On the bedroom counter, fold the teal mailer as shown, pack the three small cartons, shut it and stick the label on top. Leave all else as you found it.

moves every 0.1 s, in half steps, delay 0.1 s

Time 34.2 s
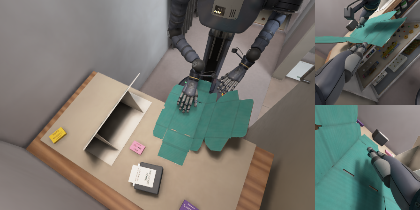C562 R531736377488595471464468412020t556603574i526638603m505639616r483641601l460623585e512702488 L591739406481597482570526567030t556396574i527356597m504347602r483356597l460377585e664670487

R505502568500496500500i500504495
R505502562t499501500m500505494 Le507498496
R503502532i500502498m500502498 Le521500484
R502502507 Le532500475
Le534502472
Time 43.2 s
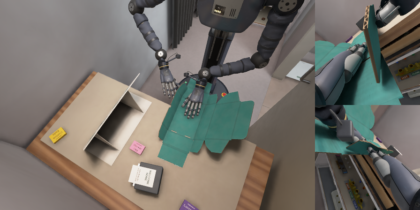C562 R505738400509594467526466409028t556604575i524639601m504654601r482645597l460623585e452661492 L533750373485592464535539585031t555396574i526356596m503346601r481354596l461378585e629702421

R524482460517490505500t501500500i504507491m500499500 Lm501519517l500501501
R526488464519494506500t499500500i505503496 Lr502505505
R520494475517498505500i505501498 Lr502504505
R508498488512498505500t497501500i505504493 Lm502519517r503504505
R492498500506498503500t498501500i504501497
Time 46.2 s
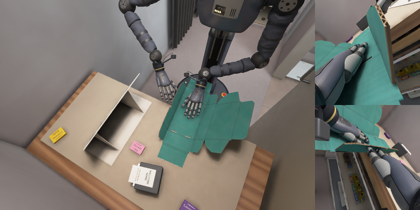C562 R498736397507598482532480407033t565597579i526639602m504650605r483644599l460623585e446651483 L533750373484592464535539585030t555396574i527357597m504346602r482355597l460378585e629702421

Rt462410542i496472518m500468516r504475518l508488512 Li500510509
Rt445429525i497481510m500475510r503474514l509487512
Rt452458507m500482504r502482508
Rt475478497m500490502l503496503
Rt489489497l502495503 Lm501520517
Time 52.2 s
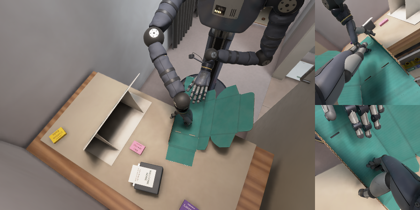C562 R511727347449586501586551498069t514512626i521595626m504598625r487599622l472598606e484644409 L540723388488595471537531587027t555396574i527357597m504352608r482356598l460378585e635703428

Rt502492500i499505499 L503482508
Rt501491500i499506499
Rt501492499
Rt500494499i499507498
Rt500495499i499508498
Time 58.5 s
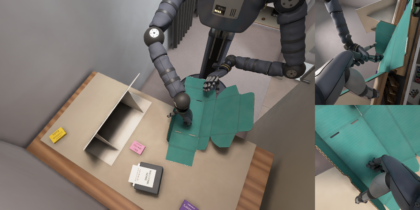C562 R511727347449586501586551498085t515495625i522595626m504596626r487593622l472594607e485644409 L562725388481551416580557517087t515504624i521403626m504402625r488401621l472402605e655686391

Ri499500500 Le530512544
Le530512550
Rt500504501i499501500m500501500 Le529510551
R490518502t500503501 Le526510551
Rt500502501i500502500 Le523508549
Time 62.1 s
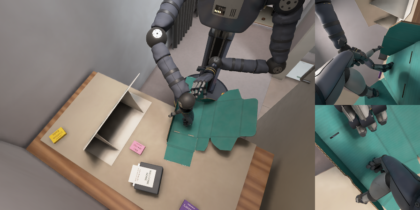C562 R512727347442581501581558498081t515496624i521590626m504593625r487591622l472593608e488643408 L542714374493552415577558529086t514503624i521402626m504402625r488401621l472402605e644698409

L507502528e505502510
L510502534t500501500
L510502536
L507502531
L502502521
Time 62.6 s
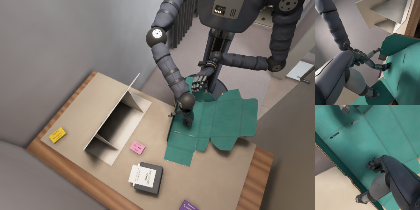C562 R512727347442581501581558498081t515496624i521590626m504593625r487591622l472593608e488643408 L544714384493552415577558528088t515505624i521402626m504402625r488401621l472402605e646698413

L489504517500500497500
L472506518
L454510529500500497500
L439512539e437516526
L432512546500498500500e428514531
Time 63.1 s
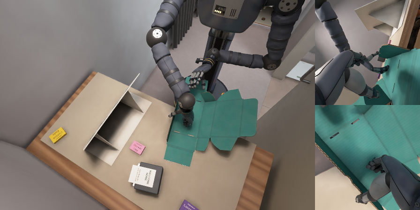C562 R512727347442581501581558498081t515496624i521590626m504593625r487591622l472593608e488643408 L538716391494551414578556528088t515505624i521402626m504402625r488401621l472402605e636701419

L431510548499498504500
L432510546499500513500
L435508543501504517500
L438508535505510518500
L443508526506514517500
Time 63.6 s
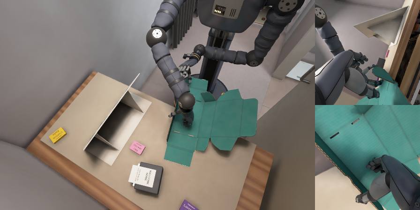C562 R512727347442581501581558498081t515496624i521590626m504593625r487591622l472593608e488643408 L520718404488550414572564527088t515505624i521402626m504402625r488401621l472402605e619703427

L458506516506512514500
L472504509505508510500
L486504503
hold
hold
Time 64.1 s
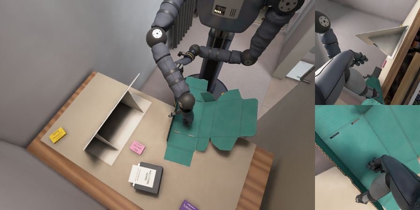C562 R512727347442581501581558498081t515496624i521590626m504593625r487591622l472593608e488643408 L511719409477551417568570525088t515505624i521402626m504402625r488401621l472402605e615702427

L498500496
L498500487500502500500
L499498477500504500500
L497498462
L495500449501502499500e504496463
L504500449
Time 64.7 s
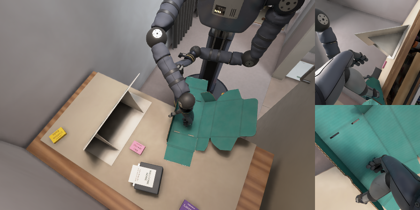C562 R512727347442581501581558498081t515496624i521590626m504593625r487591622l472593608e488643408 L511719403476551418568570523088t515505624i521402626m504402625r488401621l472402605e616702422

L517500453
L531500458
L541498459
L538498451
L525500441t497500500
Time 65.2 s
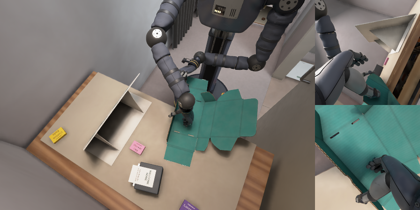C562 R512727347442581501581558498081t515496624i521590626m504593625r487591622l472593608e488643408 L518718391475552418568569523087t517504625i521402626m504402625r488401621l472402605e626701414

L506502438
L488502440t497500500
L474502446t497500500
L463502455t497499500e469492474
L466502469
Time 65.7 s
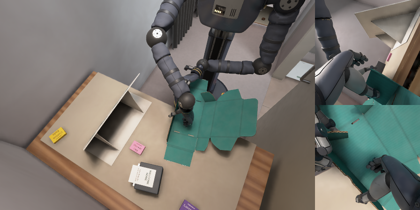C562 R512727347442581501581558498081t515496624i521590626m504593625r487591622l472593608e488643408 L517718376476552418568569523089t514506624i521402626m504402625r488401621l472402605e624699406

L475502482
L496502499t500498500
L517502511t501498500
L531502523
L532500530t502499500
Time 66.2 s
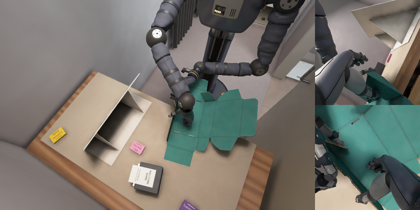C562 R512727347442581501581558498081t515496624i521590626m504593625r487591622l472593608e488643408 L516718375476552418568569523087t513504624i521402626m504402625r488401621l472402605e625699407

L524500530
L514500529
L508504529500500500500t501500500
L505502530t501501500
L507502534
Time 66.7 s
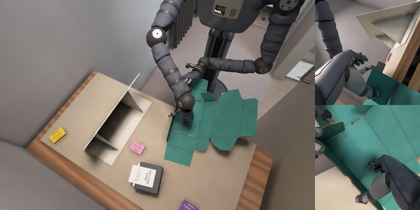C562 R512727347442581501581558498081t515496624i521590626m504593625r487591622l472593608e488643408 L521718384475551418568569523087t515504624i521402626m504402625r488401621l472402605e629700411

L508502535e503504514
L507502531
L505502521
L502502510
hold
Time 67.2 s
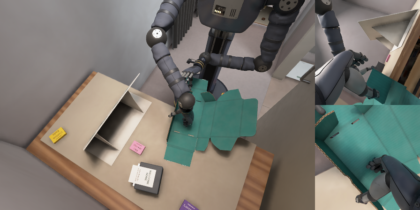C562 R512727347442581501581558498081t515496624i521590626m504593625r487591622l472593608e487643408 L524718392475551418568569523088t515505624i521402626m504402625r488401621l472402605e630701415

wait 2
R490518502
Re508500500 L497504497e497488500
Re514496499 Le497478500
Re517494499 L499502499e496472502
Re516496501 L499502499e497472503
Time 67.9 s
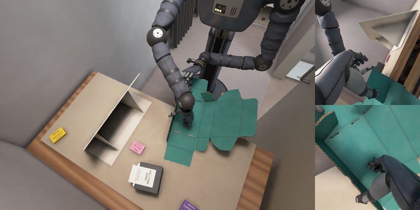C562 R512727347442581501581558498081t515496624i521590626m504593625r487591622l472593608e489641407 L524718392475551418568569523088t515505624i521402626m504402625r488401621l472402605e630697415

Re516496501 Le497476503
L498500496
hold
hold
L497502497
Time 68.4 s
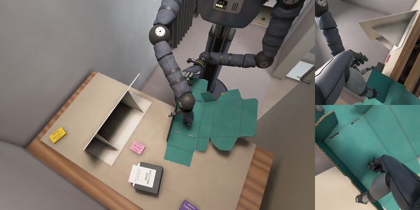C562 R512727347442581501581558498081t515496624i521590626m504593625r487591622l472593608e491640407 L524718392475551418568569523088t515505624i521402626m504402625r488401621l472402605e629694415

hold
hold
R489518503500500503500 L499492510504502498500t500505499i500495499m500494500r500495500l500496498
R489520503500500500500 L500482527508504497500t500508499i500493498m500491500r500492500l499494497
R486522503501500499500 L498470550512504492500
R486524503503502497500 L497460568517506491500
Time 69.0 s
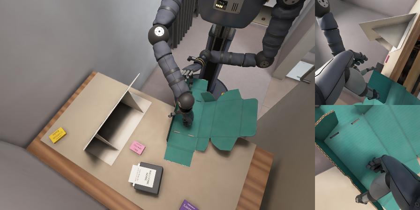C562 R512727347444583501583556498081t515495624i521590626m504593625r487591622l472593608e490640408 L524715397475555421570567524096t515511623i521396624m504395625r488395622l472397603e630695418

R486524503501502499500 L497452579519508491500e501502540
R486526503501500499500 L500452582522508491500e496500543
L501456581521508489500e493502546
L505468573517508491500
L518498555510508493500
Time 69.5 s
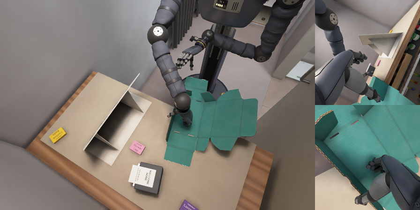C562 R512727347448585501585552497083t516493623i521590626m504593625r487591622l472593608e489641409 L524703421475571434578555530096t515513623i521395624m504393625r488393622l472396602e630696430

L530530536501508496500
L545560520493508499500
L553580508489508500500
L555588505487508499500e551490471
L555590505486508501500e541490473
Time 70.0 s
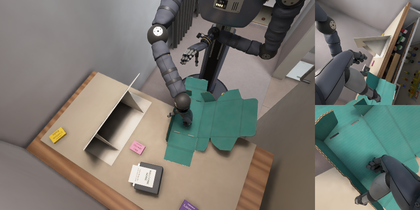C562 R512727347448585501585552497084t516493623i521590626m504593625r487591622l472593608e489641409 L536716429472569433581554522096t515513623i521395624m504393625r488393622l471396602e643694428

L555590502486508501500e535492480
L557588504487508499500e526492486
L555586505487508499500
L553586505489506500500
L543578501492500500500
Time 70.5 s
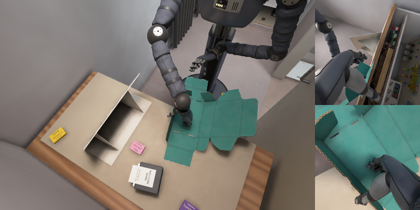C562 R512727347448585501585552497084t516493623i521590626m504593625r487591622l472593608e489641409 L552740431466559427582557508096t515513623i521395624m504393625r488393622l471396602e649692425

L528566499496492502500
L510552495503484506500
L497540486507476507500
L486530471509476505500
L482522458507482504500
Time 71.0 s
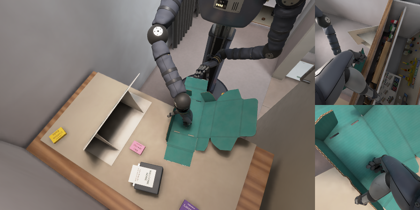C562 R512727347448585501585552497084t516493623i521590626m504593625r487591622l472593608e489641409 L557755430473557422577561518096t515513623i521395624m504393625r488393622l471396602e641694433

L481508447506490503500
L481492444
L486472454
L490454466
L496448475e527494471
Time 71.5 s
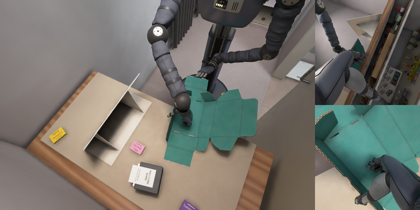C562 R512727347448585501585552498084t516493623i521590626m504593625r487591622l472593608e489641409 L553752418477559423575562525096t515513623i521395624m504393625r488393622l472396602e642694427

L499444477e529492472
L508442477e533488476
L515442475e537486477
L517446472l499499499e539486476
L517446470e536484476
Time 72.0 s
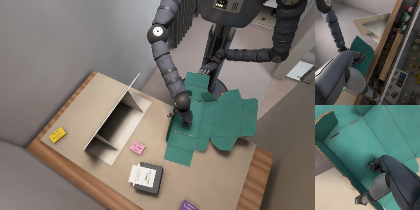C562 R512727347448585501585552497084t516493623i521590626m504593625r487591622l472593608e489641409 L555736412477559423575562525096t515513623i521395624m504393625r488393622l472396603e652690420

L514448464497500500500l499498499e532482475
L511456459496500502500e526482472
L507468457490504502500
L504478457483506503500r499499500
L503488456476508505500
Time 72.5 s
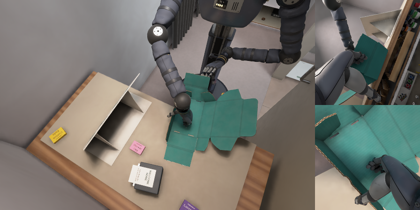C562 R512727347448585501585552497084t516493623i521590626m504593625r487591622l472593608e489641409 L559724403474554420575564519096t515513623i521395624m504393625r488394622l472395602e659686412

L500496456469510507500l500501500
L500502456466512507500
L500502456469512507500r498499500
L498502455469512507500
L497504453469512507500
